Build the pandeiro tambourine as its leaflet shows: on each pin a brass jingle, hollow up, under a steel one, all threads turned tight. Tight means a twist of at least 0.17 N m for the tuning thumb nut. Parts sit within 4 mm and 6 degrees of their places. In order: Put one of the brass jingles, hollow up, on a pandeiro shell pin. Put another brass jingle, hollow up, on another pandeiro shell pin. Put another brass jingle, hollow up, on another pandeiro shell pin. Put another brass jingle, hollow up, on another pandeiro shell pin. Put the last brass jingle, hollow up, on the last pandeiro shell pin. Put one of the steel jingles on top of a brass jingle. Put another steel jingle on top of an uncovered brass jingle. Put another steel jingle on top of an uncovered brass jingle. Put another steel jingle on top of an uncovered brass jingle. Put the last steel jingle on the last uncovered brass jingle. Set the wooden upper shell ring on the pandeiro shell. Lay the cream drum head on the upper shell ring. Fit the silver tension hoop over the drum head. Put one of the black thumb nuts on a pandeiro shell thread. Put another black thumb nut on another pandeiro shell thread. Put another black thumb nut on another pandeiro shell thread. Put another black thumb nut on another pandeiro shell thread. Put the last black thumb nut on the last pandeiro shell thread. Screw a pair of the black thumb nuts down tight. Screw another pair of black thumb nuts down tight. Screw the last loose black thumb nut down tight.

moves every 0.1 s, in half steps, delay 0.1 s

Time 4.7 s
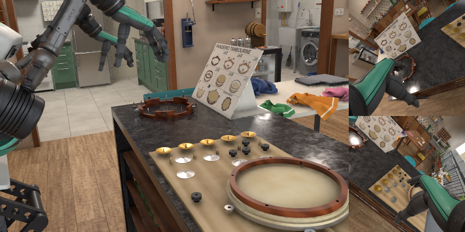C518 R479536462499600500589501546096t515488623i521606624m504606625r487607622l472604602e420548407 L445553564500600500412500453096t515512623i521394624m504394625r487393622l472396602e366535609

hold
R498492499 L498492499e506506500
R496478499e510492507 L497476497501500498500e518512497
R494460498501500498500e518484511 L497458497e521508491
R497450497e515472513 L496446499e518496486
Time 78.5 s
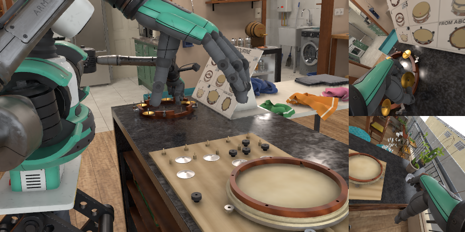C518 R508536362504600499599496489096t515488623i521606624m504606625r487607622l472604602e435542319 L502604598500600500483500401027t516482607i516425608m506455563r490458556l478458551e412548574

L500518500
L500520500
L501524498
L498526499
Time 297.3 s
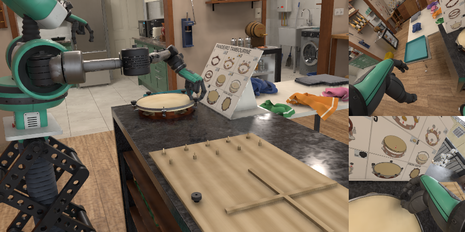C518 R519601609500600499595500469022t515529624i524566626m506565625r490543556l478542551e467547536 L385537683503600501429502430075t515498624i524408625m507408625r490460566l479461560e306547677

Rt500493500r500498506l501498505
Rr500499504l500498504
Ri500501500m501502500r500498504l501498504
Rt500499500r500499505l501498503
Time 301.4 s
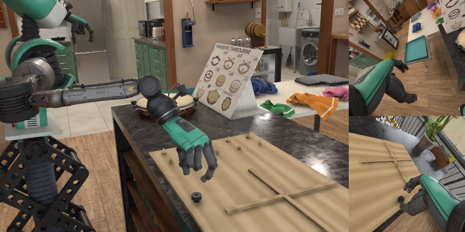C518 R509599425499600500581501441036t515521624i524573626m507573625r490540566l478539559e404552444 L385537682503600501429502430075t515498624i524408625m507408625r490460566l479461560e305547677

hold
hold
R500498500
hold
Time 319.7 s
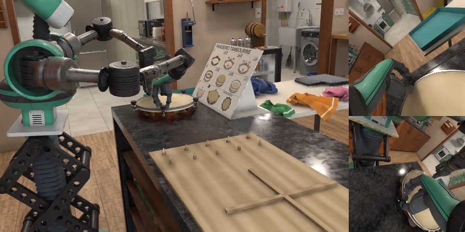C518 R484599583497600502422496562023t515528624i524566625m506565626r490540566l479539560e461554502 L465599651499600504533504406022t515473624i524435626m507436625r490460566l479461560e414524676

Rt500503498i500500499m500498498r500500498l500500498 L500500500t500501500i500502499m500501500
Rr500500497 Lt500496498i499504498m500502498r500500499l500500499
Rt500506499i500497500m500496499l500500497 Lt501490497i499506498m499505498r500500497l500500497
Rt500504500r500500497 Lt501486496i499507498m499506497
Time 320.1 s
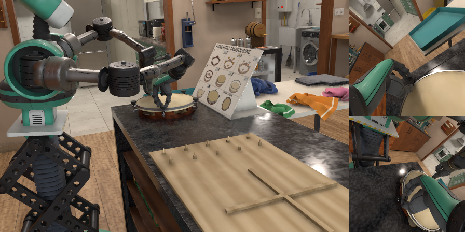C518 R484599583497600502422496562018t515531623i524565624m507564624r490540564l479539558e461554502 L465599651499600504533504406019t515471624i524437625m507438625r490460566l479461559e414525676

Rt500503500r500500497l501501498 Li499507498r500500497l501500497
R498500499m500496499l501501498 Li499508498m500506498r500500497l501499498
Rt500504499i500499499r500501497l500501498 Lt502488497r500500497l501499498
R500500500500502500500l500500498 L500500500500502500500r500500497l500500498
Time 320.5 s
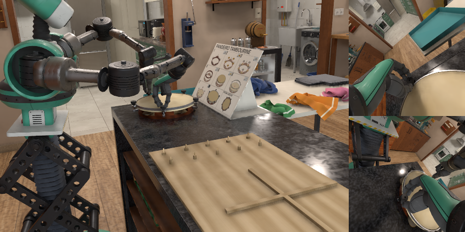C518 R484599583497600502422496562016t515532624i524563625m507563625r490540561l479540555e461554502 L465599651499600504533504406016t515469624i524438625m506440624r490460562l479460555e414524676

R501502498500518500500i500499500l500501498 L500500500500518500500r500500497l500500498
R501504498500538500500r500501499e489498457 L500500500500538500500
R499504497500568500500m499496499r500501499 L500500500500566500500i498508497r500499498l500499498e464486524
R501504498500592500500t501504499m499495499 L500502500500590500500t501491498i498507498m500503499
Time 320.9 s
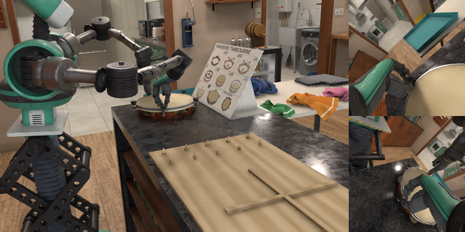C518 R484599583498600502436497576016t515532623i524562625m507564625r490542559l479541553e460554498 L464599651500600504514504401016t515469624i524438626m506440624r491460559l479460553e412524678

R502504496500602500500 L501502498500602500500t500494498i499506498m500501499
R504504497500602500500l500499500e470470431 L500502496499602502500t500496499i500505499r499498500e416540561
R503504499501596498500i499498499m500495498r500500501l500499501 L502500496500594500500m500501500r499499501l500500501e406558562
R501504498503588499500 L501500498498586499500l500500502
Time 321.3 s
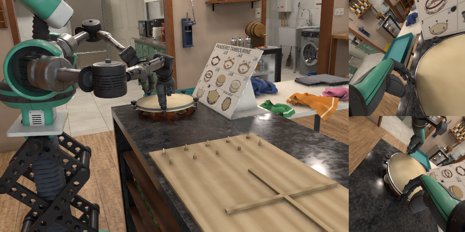C518 R484599583500600503503497600015t515533623i524562625m506563625r490542558l478541553e454550482 L464599651501600503443503418017t515470624i524437626m506439624r490458558l479459552e397526688

R501504498502586501500r500499502e492490486 L501500498498586499500r500500502e399558538
R502504496500588500500i500499500l501500501 L501500498500586500500
R501504498500588500500 L501500498500586500500
R501504498500590500500 L499502497498588499500
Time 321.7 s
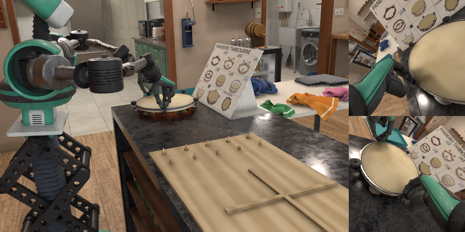C518 R484599583502600502562497578014t515533623i523561624m506563625r490541560l479540554e452547479 L465599651502600502405503468017t515470624i524438626m506439625r490458560l478459554e377538696

R498504499500590500500 L498502499498588499500
R498504499500588500500 L500502500498586499500
R498504499500586500500e529500575 L500502500500584500500l501501501
R498504499500586500500 L499502502500584500500
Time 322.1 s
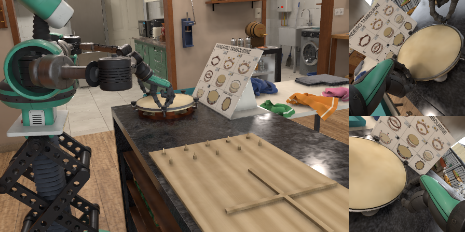C518 R484599583503600502597496525014t516533623i523561625m506563625r490541560l479540555e457548488 L465599651503600500405503531016t515470624i524438626m506440625r490458560l478459554e366544698

R498504499499588502500 L499502502499586502500t500495499
R496504500499588502500t499503500e517494594 L500502500499588502500
R496506500496594503500e511460595 L500502500499594502500i498506498
R496506500496600503500e503440598 L497502501499602502500
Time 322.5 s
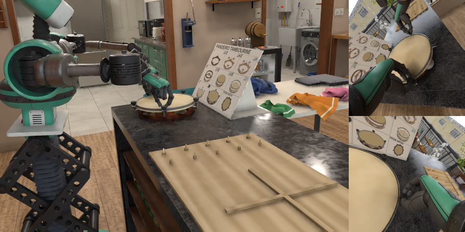C518 R484599583504600500592497461014t516533624i524562625m506563625r490541560l479540555e462547506 L465599651503600498443503582015t516469624i524437626m506440625r490458560l479460555e372542697

R496506500499604502500e495440593 L497502501498606504500t499497499
R496504500499604502500e486440588 L500502500500604504500
R496504500498576504500e487462566 L498502499501576503500
R496504500499534502500t498504499i499498500 L497502501499534502500
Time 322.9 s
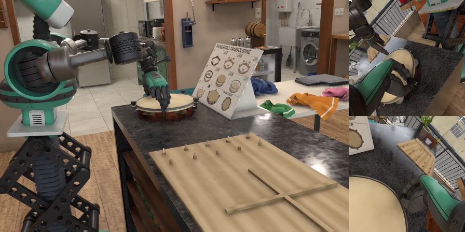C518 R485599583502600497542496409014t516533624i524561625m506562625r490541560l479540555e461534525 L465599650500600496513504599015t515468623i523437626m506439625r490458560l479460555e390538693

L496500503501508503500
hold
hold
hold
R497502501m500497500e498492504 L497500501i500505499
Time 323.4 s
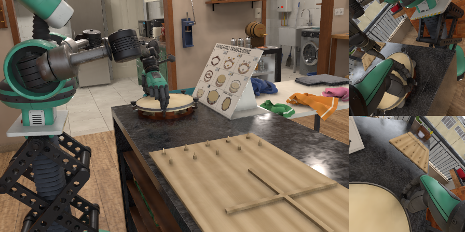C518 R484599583502600497535497406013t515533624i523561625m506561625r490541560l479540555e460532528 L465598650500600496521504598015t514468623i523438625m506439625r490458560l479460555e394538692

R497500501499498502500t500502500m500499500e496486503 L497496501502498501500t500499500i500502500m500501500
R496500503499484502500t500499500i500501500m500500499e496478500 L497496501502484501500t500501500i500499500m500499500
R497500501500464500500t500499500m500501500 L497498501501464503500
R497500501500434500500t500498500i500502500m500502500 L497500501499434502500t500503500i500497500m500498500
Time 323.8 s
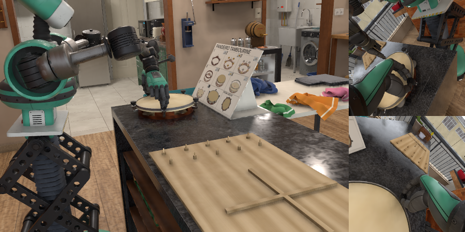C518 R484599583502600497539496408014t516533624i523561625m506562625r490541560l479540555e459529529 L465598651500600497516503599014t514468623i523438626m506439625r490458560l479460555e393538692

R498500499498408499500t500497500i500502500m500503500e497468443 L497500501500408500500t500503500i500497500m500497500
R500500500498396499500t500496500i500504500m500505500 L497500501500396500500t500504500i500495500m500496500
R500498500500396500500t499492500i500509500m500507500r500500502l500500502 L498498499500396500500t500507501i500492500m500490500r500500502l500500502
R501498498500404500500t499493500m500506500r500499503 L499498497500404500500t501506501i500492500m500492500l500501503
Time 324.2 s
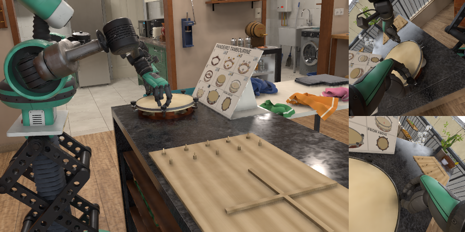C518 R484599583503600498585496448020t516530624i523565625m506565625r490541560l479540555e459524518 L464598651501600497456503590022t514472623i523434625m506436625r490458560l479460555e377541697

R502498496501412498500i501505500l500500503 L500496496501412498500i500496500r500500503l500501504
R502500496501416498500t500497500r500499503 L500498496501416498500t501502500l500500502
R504500497500418500500e481508419 L499500497501416498500r500500502l500500502
R504498497500418500500r500500502l500499501 L500500500500416500500
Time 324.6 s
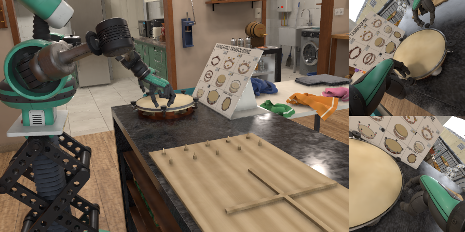C518 R484599583504600500599496514034t515523624i524572625m506571625r490540564l479540558e457524499 L464598651502600499409503542035t515477624i523428625m506428625r490459563l479461558e366544698

R503498499500416500500e477510430 L502498501500414500500r500501501
R504500497502414501500l500499501 L503498499503412499500r500501501
R504500497502418501500 L503498499503416499500r500501501
R504500497502428501500 L500500500502426501500
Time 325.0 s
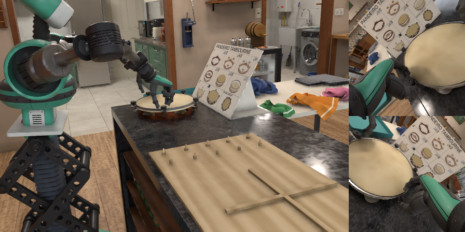C518 R483599583503600501572497570035t515522624i524572625m506571625r490540566l479539559e452526485 L464598651503600500402503480035t515478624i523428625m506428625r490459565l478461559e371542698

R504498500502434501500 L500500500502432501500r500500501
R504498500499434502500e508546490 L502500501504432502500e583470477
R504498500499430502500e515580497 L502500501504428502500
R503500499502426501500e516592504 L502500501501424503500e585470462
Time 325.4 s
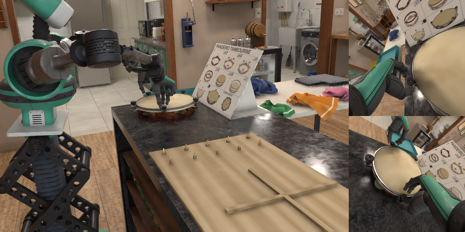C518 R484599583502600502527497596035t515522624i524572625m506571625r490540566l478539559e452531481 L464598651503600501426503433035t515478624i523428625m506428625r490460566l478461560e386538695

R502502496502416501500 L500502500501416503500
R501500498500404500500 L500498500503404504500e589482451
R499500502500396500500 L499500502503398504500e582468442
R498500504499394502500 L499500502503396504500e572454435
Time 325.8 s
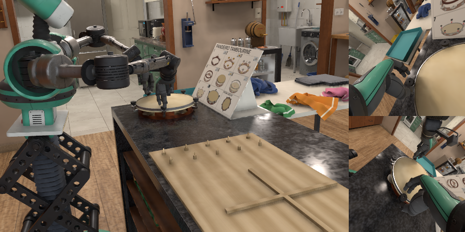C518 R484599583500600503466497594035t515522624i524572625m506571625r490540566l478539559e456546487 L465598650501600502479503402035t515478624i523428625m506428625r490460566l478461560e403533686

R499500502499422502500 L500498500502420501500e549462449
R499498502500464500500 L500494500502462501500
R497498501498490499500
hold
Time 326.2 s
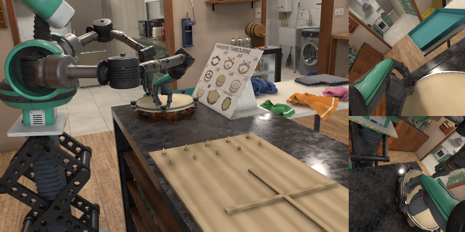C518 R484599583497600503422495562035t515522624i524572625m506571625r490540566l478539559e461549501 L465598651500600503533503406035t515478624i523428625m506428625r490460566l478461560e413526677

hold
R502504496t500506500i500495500m500495500 L499504497t500495500i500506500m500506500
R503512495t500511500i500489500m500489500 L495510493t500489500i500512500m500511500
R501512494500502500500i500489500 L492510493t500497500i500504500m501503500
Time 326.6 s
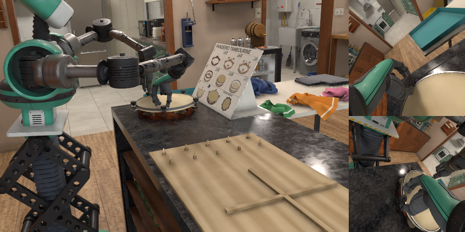C518 R484599583497600502421496562033t515523624i524571625m506570625r490540566l478539559e461549501 L464598650499600503533504406033t515477624i523429625m506429625r490460566l478461560e413526677

Rt500503500i499499500m500499500 L495504497500502500500t500495499i500502499m500502499r500500499l500500499
R500500500498512499500t501507498i499500499m500498498r500501498l500500498 L498500499500512500500t501491497i500503498m500502498r500500497l501500497
R500500500498528499500t502512496i499498498m500494497r500500497l501500497 L500500500500528500500t501486496i499507498m500506498
R501500498500554500500 L500500500500554500500r500500497l501499497
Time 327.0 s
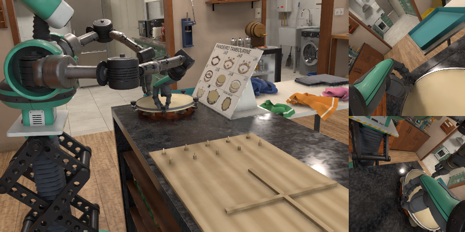C518 R484601583497600502424497565020t515530624i523564625m506565625r490540565l478539559e461549500 L464600650499600503530504405020t515470624i523435625m506435624r490460565l479461558e413527677

R498500499500582500500t501511497i499495499m500492498r500500497l501501497 L499498502500582500500r500500497l501499497e453488531
R498498499501600498500r500500497 L497498501500598500500i499507498
R500498500501602498500l500500498e467466427 L498498499500600500500m500502499r500500497l500500498
R500500500503596499500r500500497l500500498e473450449 L499500497500594500500i499508498m500503499l500500498e415534556
